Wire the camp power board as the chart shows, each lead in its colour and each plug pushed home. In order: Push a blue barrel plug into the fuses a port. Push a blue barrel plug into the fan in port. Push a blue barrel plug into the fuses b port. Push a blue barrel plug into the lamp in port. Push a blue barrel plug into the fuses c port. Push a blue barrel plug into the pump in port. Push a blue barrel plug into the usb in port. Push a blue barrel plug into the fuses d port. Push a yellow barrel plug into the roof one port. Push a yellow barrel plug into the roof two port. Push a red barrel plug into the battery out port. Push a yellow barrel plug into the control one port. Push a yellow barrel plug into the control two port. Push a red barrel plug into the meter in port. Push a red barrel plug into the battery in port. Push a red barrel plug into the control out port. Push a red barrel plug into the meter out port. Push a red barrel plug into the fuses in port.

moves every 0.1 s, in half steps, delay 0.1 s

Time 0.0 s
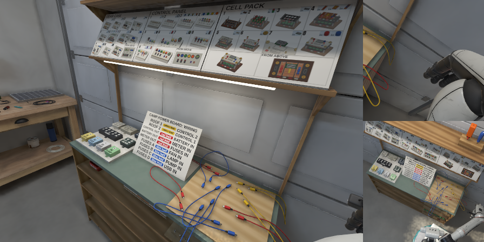C524 R619606311500600501565499576136t521485675i530648677m506649678r482650673l460647646e509517244

hold
Ri499500500m500497500
Ri497500500m500473498r500485502l500497502
Ri494500500m501438479r501441491l502469509
Ri493500499m502424446r502417458l509424494
Rm503446440r503431425l510415454
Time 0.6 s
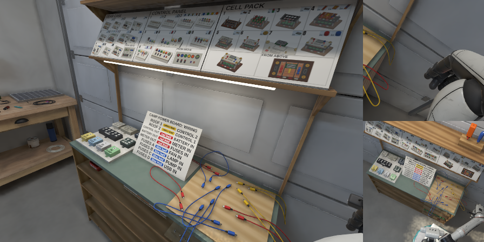C524 R619606311500600501565499576126t521485675i527648677m506615673r482625674l461637651e509517244

Rm502478458r502470436l506447436
R500500500m501496484l501486452
Rm500499491r501500492l500501482
Ri500501500m500500494r501500497l501502492
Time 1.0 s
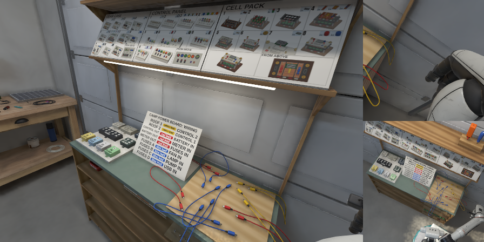C524 R619606311500600501565499576097t521484675i522643678m509562612r485557597l469553593e509517244

R497494499495492498500t500506501i500496500
R493486498488482491500t500511501i500490500
R490478497481472483500t500513501i500488500
R490474495474464480500t500513500i500489500
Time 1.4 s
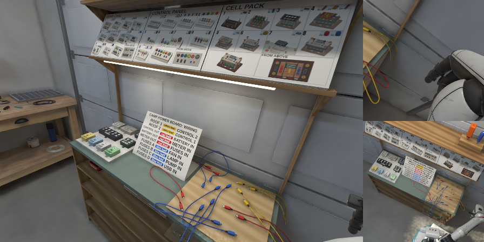C524 R619605311504600497560501580087t522491676i522637678m509562606r486557594l470555585e509517243

R492470494471460479500t500512500i500488500
R492466494472460480500t500512500i500488500
R495462491469460479500t500513500i500489500
R497460491468460477500t500512500i500488494
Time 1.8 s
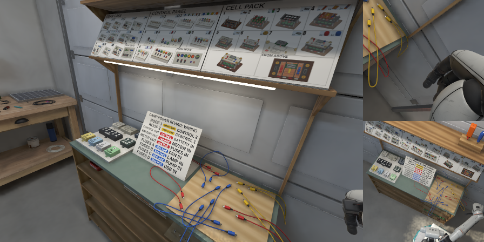C524 R618598309524595481535510593063t522507677i522621678m509562606r486557594l470555585e506517241

R499458492469462479500t500510499i500488488
R501456491472466480500t500509493i501488480
R504460492475470483500t500510486i501490485
R504464492478476485500t500507486i502490492
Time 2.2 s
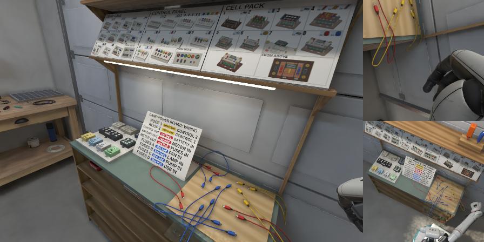C524 R619588306547583470511528595040t522522675i522604665m509562606r486557594l470555585e504518237

R502476495486486490500i502490498
Rt502506491i501494500
R502498499498500501500t502511494i500495500
Rt502510495i500496500
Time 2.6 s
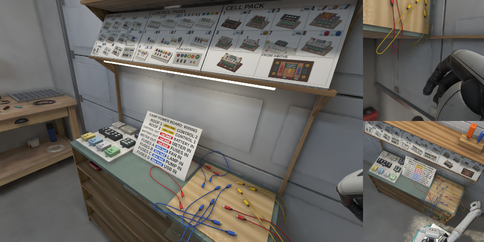C524 R620582305558575468502538593025t522530659i525592657m509562606r486557594l470555585e503518236

R500500500t501508498
hold
hold
Rt500501500 B500504501
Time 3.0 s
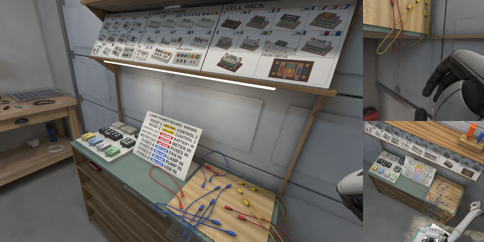C524 R620583305557575467502538592012t524541654i525589657m509562606r486557594l470555585e503518236

Rt500501500 B499513502
Rt500502500 B498524504
Rt500500499i500498499l500500499 B497534506
Rt500501500i500500499 B496542507
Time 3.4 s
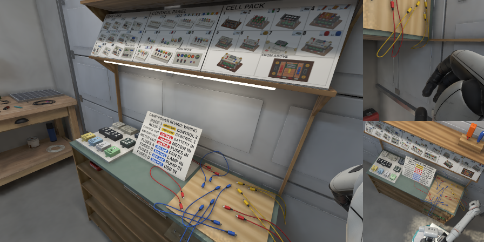C524 R616583309557576468502538592011t524543654i525589657m509562606r486557594l470555585e499518239

Rt500501501 B495550508
B495557510
Rt500501500 B494562511
B494565511
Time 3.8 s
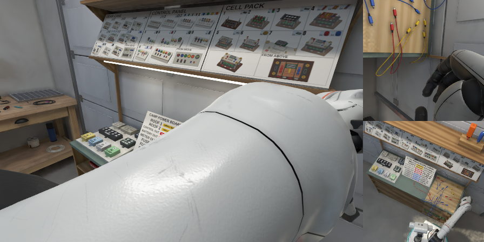C524 R596583324558576469499538592010t524544655i525589656m509562606r486557594l470555584e482518251

B494566511
B494567511
B494565511
B494560510
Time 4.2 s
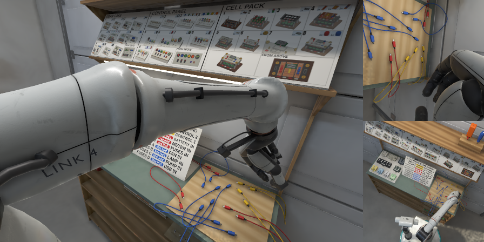C524 R569583343559575471496538592009t524545654i525589656m509562606r486557594l470555584e457518267

B495555509
B496549508
B496541507
B497532506
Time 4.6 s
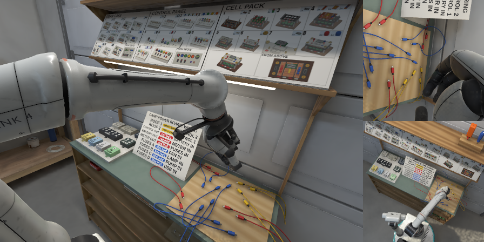C524 R545583359560575473494538592009t524545654i525589656m509562606r486557594l470555584e436518279

B498521504
B499511502
hold
hold
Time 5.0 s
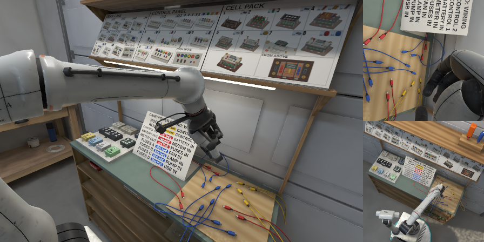C524 R535582365561575473493538592009t524545654i525589656m509562606r486557594l470555584e427518284

hold
hold
B500501500
B500508500
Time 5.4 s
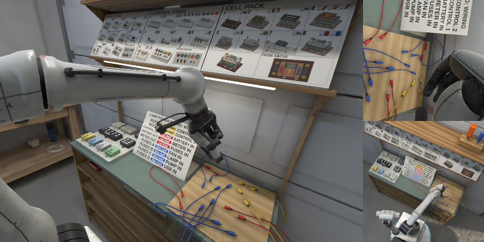C524 R536583365560575474492538592009t524545654i525589656m509562606r486557594l470555584e427518284

B501519500
B502533501
B503544501
B503552501
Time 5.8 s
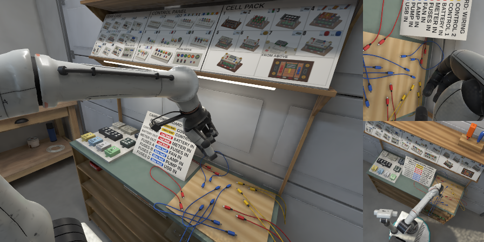C524 R530583369560576474492538592009t524545654i525589656m509562606r486557594l470555584e421518289

B503558502
B503561502
B503562501
B503559501
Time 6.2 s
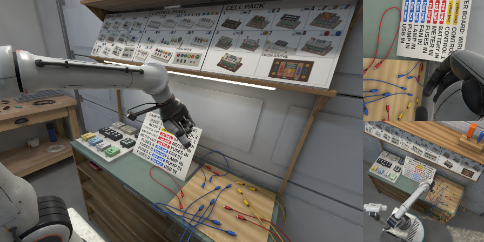C524 R509583385560575474492538592009t524545654i525589656m509562606r486557594l470555584e401518304

B503554502
B503546501
B502535501
B501524501
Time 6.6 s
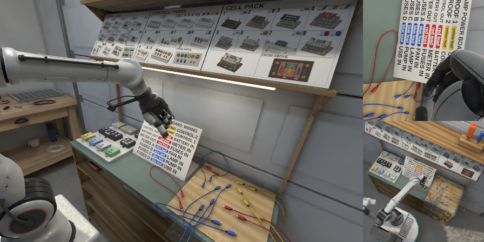C524 R489582401561575474492538592009t524545654i525589656m509562606r486557594l470555584e382518318

B500511500
hold
hold
hold
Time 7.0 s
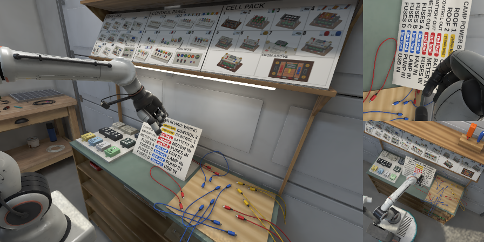C524 R484583404561575474492538592009t524545654i525589656m509562606r486557594l470555584e377518322

hold
R501500498
R507500494500502498500
R518500488499504494500
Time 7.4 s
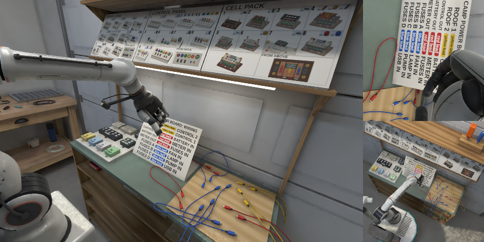C524 R485583404561575474492538592009t524545654i525589656m509562606r486557594l470555584e377518322

R531502476498508490500
R546502467496512484500
R558500458495514481500
R566498450495514477500
